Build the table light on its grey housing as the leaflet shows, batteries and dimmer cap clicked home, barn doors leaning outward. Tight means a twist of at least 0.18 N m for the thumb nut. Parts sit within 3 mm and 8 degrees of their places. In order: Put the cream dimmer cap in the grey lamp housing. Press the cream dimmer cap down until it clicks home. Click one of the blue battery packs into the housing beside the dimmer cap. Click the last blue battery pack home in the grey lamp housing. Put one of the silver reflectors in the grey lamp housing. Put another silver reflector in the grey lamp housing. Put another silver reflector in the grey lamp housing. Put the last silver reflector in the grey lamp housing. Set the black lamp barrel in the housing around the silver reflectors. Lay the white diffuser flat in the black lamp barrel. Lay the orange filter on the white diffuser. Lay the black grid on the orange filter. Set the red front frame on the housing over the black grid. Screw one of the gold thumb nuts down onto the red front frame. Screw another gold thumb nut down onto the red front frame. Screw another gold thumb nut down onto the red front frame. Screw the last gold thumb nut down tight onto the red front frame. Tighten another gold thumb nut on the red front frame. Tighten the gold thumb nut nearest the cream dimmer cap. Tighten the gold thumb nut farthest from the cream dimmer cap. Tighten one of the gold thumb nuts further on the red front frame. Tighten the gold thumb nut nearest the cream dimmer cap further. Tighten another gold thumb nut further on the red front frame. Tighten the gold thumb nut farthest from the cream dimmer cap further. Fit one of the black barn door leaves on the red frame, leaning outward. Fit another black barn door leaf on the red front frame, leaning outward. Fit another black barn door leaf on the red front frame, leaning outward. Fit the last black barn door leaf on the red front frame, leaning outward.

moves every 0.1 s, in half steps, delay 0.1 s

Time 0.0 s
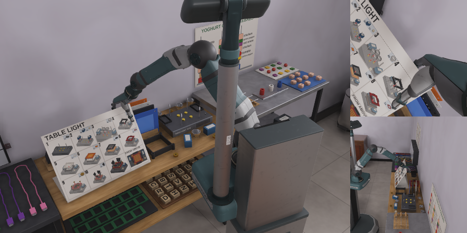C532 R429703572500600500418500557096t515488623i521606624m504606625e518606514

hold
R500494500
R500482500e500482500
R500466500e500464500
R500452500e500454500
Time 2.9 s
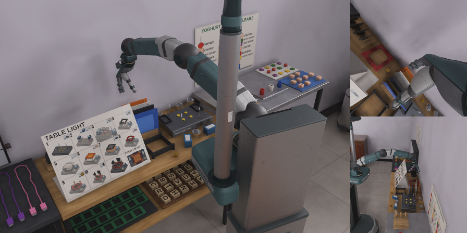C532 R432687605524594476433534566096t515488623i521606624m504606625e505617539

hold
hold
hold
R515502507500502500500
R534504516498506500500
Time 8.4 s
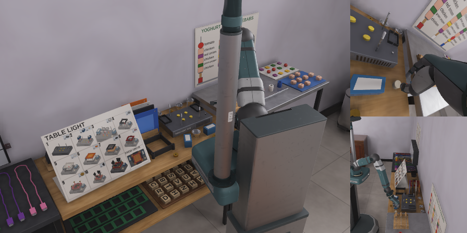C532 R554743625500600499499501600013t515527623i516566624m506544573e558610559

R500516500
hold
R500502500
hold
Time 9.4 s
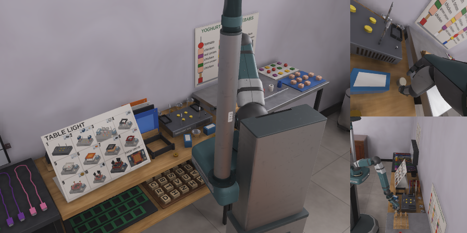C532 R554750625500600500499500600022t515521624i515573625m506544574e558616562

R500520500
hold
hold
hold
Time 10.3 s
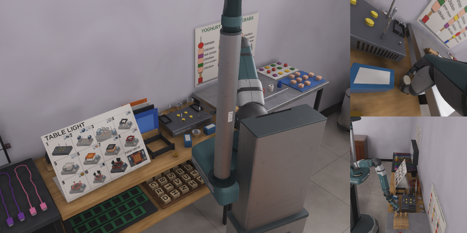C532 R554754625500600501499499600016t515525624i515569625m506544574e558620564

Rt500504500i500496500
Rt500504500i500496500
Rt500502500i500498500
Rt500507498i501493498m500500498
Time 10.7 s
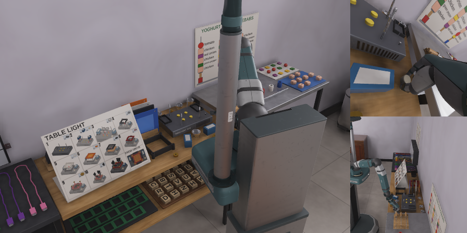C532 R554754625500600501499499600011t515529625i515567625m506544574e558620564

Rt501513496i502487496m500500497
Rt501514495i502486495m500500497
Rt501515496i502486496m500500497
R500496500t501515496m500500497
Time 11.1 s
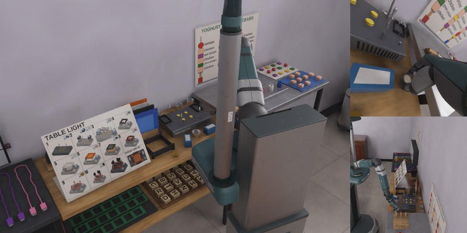C532 R554754625500600501499499600009t515530624i515565625m506544571e558620564

R500490500m500500497
R495478503m500500497
R484464509500496500500
R468450521500494500500t501514496i502485496m500500497
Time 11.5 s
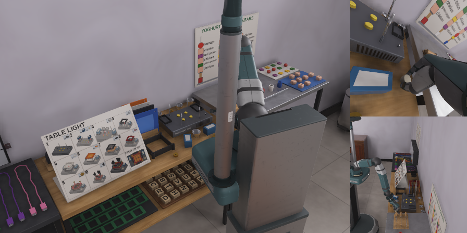C532 R553751626500600501499499600008t516531624i515565625m506544568e558618563

R449442534500490500500
R435440543500488500500m500500497
R429440546500486500500
R434456541500488500500
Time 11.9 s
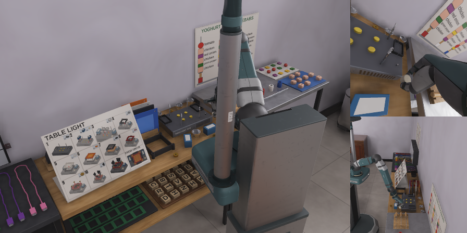C532 R540738635500600501490499599008t516531624i515565625m506544564e552611559

R448484531500492500500m500501499
R466508520500496502500
R484518511
R493516503
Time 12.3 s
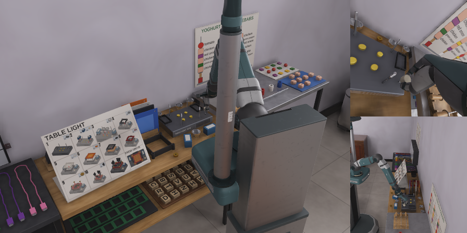C532 R533737639500600500486500599009t516531624i515565625m506545563e548613560

R498510500
hold
hold
R500500500
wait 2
R500502500503494496500
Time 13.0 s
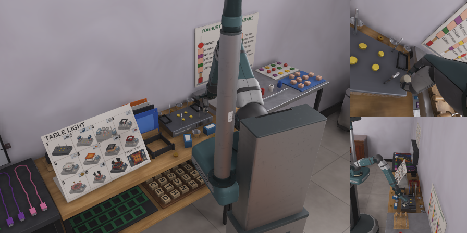C532 R532738639499600501486499599009t516531624i515565625m506545563e548615560

R500506498503490492500
R500512498504486491500
R500516498506486491500
R500518498503490492500
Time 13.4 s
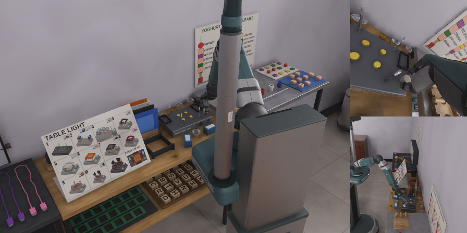C532 R533740639504600503480498598009t516531624i515565625m506545563e548615560

R500516500
R500510500
R500504500
hold
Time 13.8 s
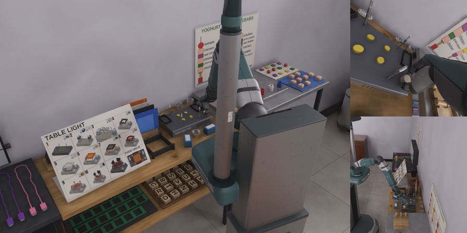C532 R533743639507600504475497597009t516531624i515565625m506545563e547618561

hold
hold
Rt500507498i501492498
Rt500499500i500499500
Rt500498500i500502500
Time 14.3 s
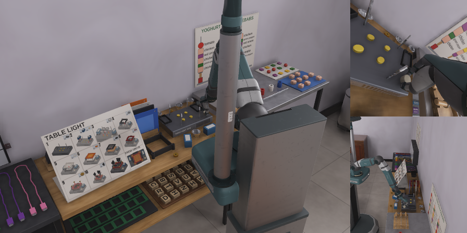C532 R533743639507600504475497597009t516531624i515565625m506545563e547618562

Rt500496500i500504500
Rt500494500i500506500m500499503
Rt500494500m500499506
Ri500502500m500500506
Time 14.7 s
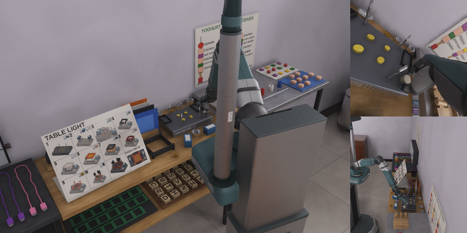C532 R533743639507600504475497597016t516526624i515570625m506545564e547618562

Rm500500506
R500488500i500499500m500500505
R500468500m500499504
R500462500m500500502
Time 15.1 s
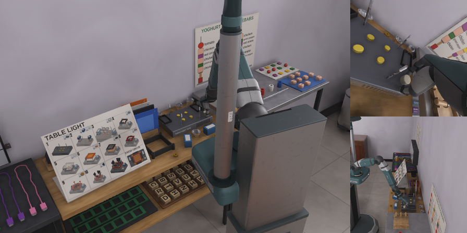C532 R533741639507600504475497597020t516522624i515572625m507544572e547615560

R500476500
R500492500m500500501
R500500500500500500500
hold
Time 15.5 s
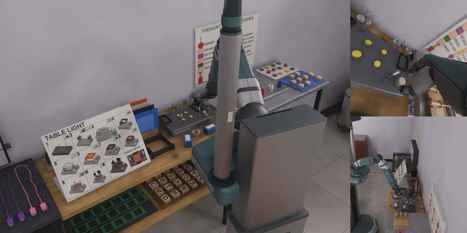C532 R533737639507600505475497597020t516522624i515571625m507543574e548613559

hold
Rt500505500i500495500
hold
Ri500495500
Rt499504500i500495500
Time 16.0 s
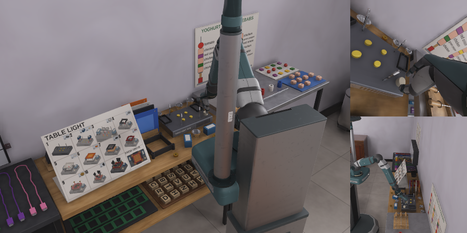C532 R533737639507600505475497597014t516526624i515567626m507543574e548613559

Rt499504500i500495500
Ri500494500
Rt500504500i500494500
Rt500504500i501494500
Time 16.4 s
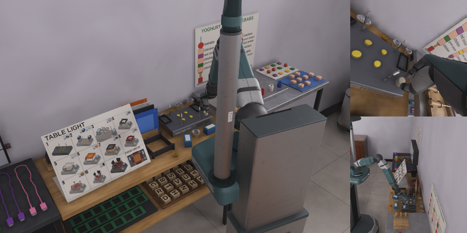C532 R533737639507600505475497597007t515530624i515561626m507543574e548613559

Rt500504500i501494500
Rt500504500i501494500
Rt500504500i501494499
Rt500504500
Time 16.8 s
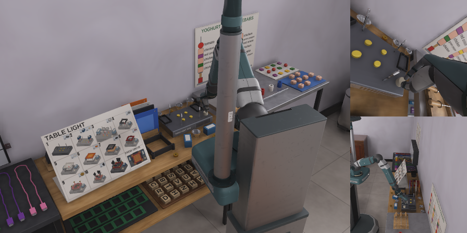C532 R533737639507600505475497597000t515534624i516555626m507543574e548613559

Rt500504500
Rt500504500
R500504500t500505500
R500510502t500503499i500498499
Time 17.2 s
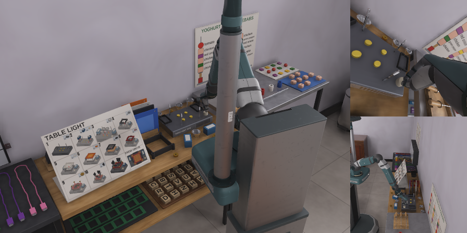C532 R533737639507600505475497597000t515538625i517551625m507543574e548613559

R499520504t501507497i501494498m500500497
R500526502t500504498i500495499
R500532500t501511496i501491497m500500497
R500538502t503525490i504478489m500500497
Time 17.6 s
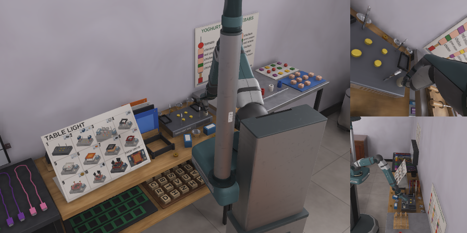C532 R532739639507600505475497597000t515539624i517550625m507543572e547615560

R500542502t505537481i507467479m500500497
Rt506537480i507467479m500500497
Rt507537480i507469479m500500497
R503542505m500500497
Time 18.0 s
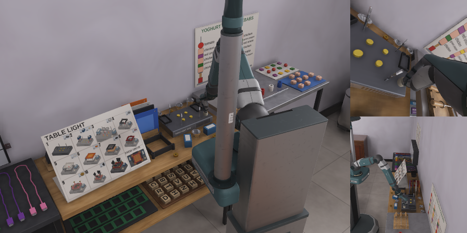C532 R532739639507600505475497597000t513540624i518547624m507543569e547616561

Rm500500497
Rm500500497
Rm500501498
Rm500501498
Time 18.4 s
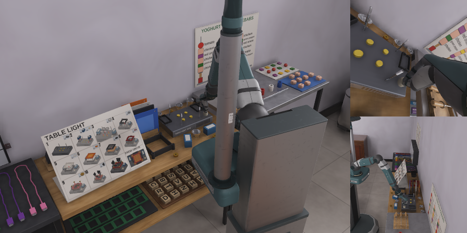C532 R532739639507600505475497597000t512540624i518546624m507544565e547616561

Rm500501499
R503528505
R503504505
R505482505
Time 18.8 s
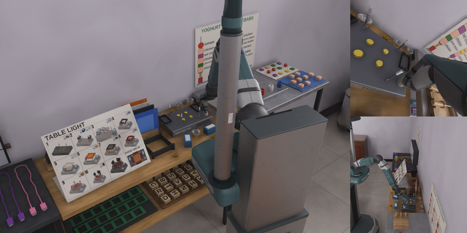C532 R532739639507600504475498597000t512540624i518546624m507545563e547616560

R504458503
R500454498t510524486i504482487
R498472498t510519489i503486490
R498492502
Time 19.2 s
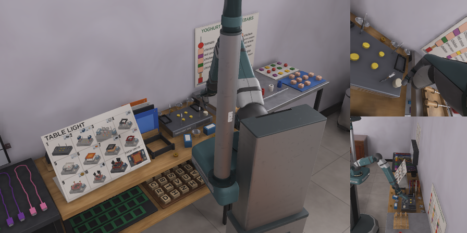C532 R533733639507600505475497597000t509555617i520533617m507545563e548610558

hold
R500500500
Rt509515492i503488492m500500499
Rt508509496i502495497m500501498
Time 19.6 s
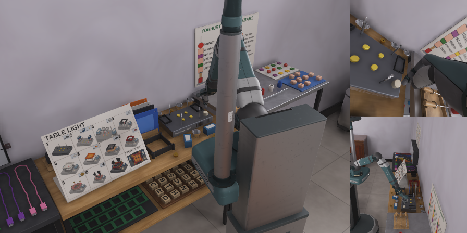C532 R532731640507600505475497597000t510555617i520533617m507545563e548610557

Rt507501499i501501500
Rt506495503i500507503m500501498
Rt503495503i500510504m500500499
Rt503486506i499524508m500496509
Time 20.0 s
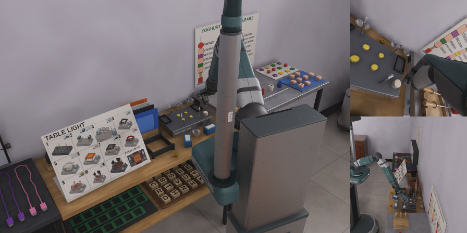C532 R532732640507600505475497597000t509551619i519537619m507547560e548610557

Rt502466509i500547510m498503540
Rt500452505i502553506m497534560
Rt503456501i504545498m495561551
Rt504468496i503524495m498550524
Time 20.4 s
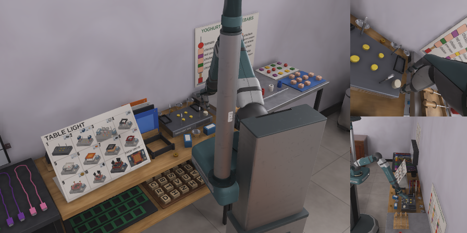C532 R532732640507600505475497597060t510507626i521592628m502574622e548610557

Rt504480496i501515496m502525504
Rm502513499
hold
Rt501498500
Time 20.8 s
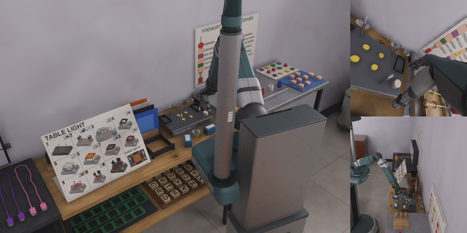C532 R532732640507600505475497597096t514489623i522606624m504603626e548610557

R499496496t501507502i499495501m500495500
R495490485500502502500m500495500
R488478467499502504500i499494501m500495500
R478464441499504508500t501504501i500497501m500499500
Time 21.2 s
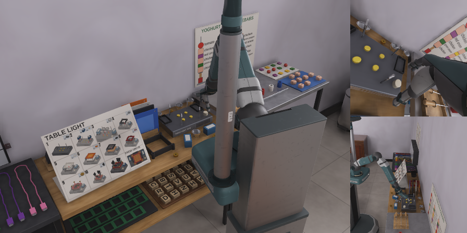C532 R532730637506600504476497597092t515494624i521601625m504601625e548608556

R469452421498506510500t501514502i500491502m500496501
R461454412498506514500t500503500i500497500m500498500
R453464408497508516500t500513501i500491501m500495500
R441480408495510519500t500493499i500504499m500500499
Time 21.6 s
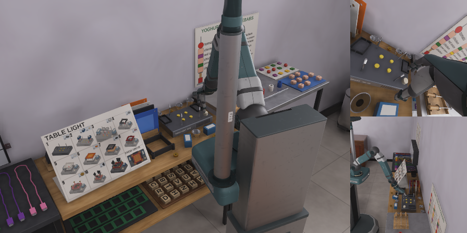C532 R523720619496600504481496598077t515503626i521594626m504597625e545594544

R437496409494510521500m500501500
R439514412494510521500
R446532415493508519500t500496499
R457556421493508517500
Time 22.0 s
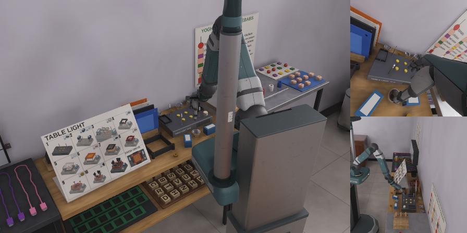C532 R512721602483599501488497599086t515496625i521598626m504598625e541591539

R468574429493506515500
R479584447496504511500
R488576465497502508500
R493556482
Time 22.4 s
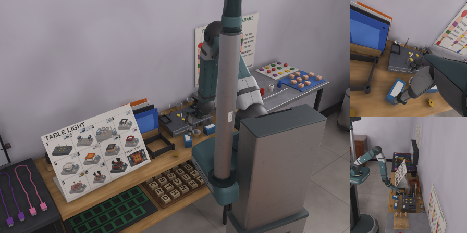C532 R506738589474596498492500600088t515495625i521598626m504598625e532602547

R497532493
R500516498500500500500
hold
hold
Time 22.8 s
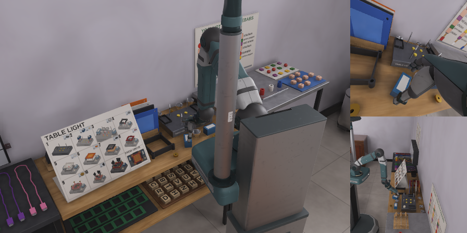C532 R506743588473596498492500600088t515495625i521598626m504598625e531606549

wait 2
R498514502
R498528502
R498536500
R498534500
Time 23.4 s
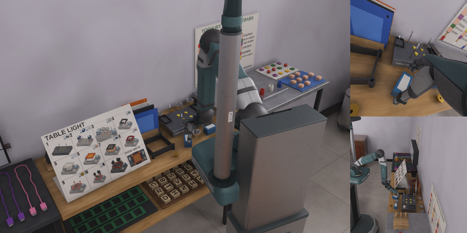C532 R506746588473596498492500600088t515495625i521598626m504598625e529610552

R500522500
hold
hold
hold
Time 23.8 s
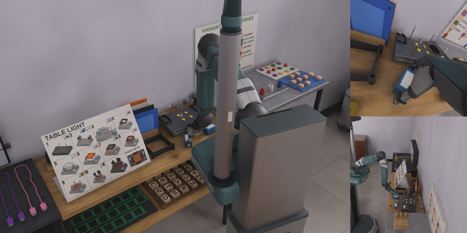C532 R506750588473596498492500600088t515495625i521598626m504598625e529613553

Rt500505500i500496500m500495500
hold
Rm500495500
Rt500504500i500497500m500495500
Rt500504500i500497500m500495500
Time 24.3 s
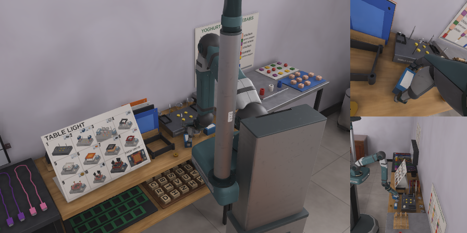C532 R506750588473596498492500600079t515500625i521594626m504594625e529613553

Rt500504500i500497500m500495500
Rt500504500i500497500m500495500
Rt500504500i500497500m500495500
Rt500501500i500497500m499500500
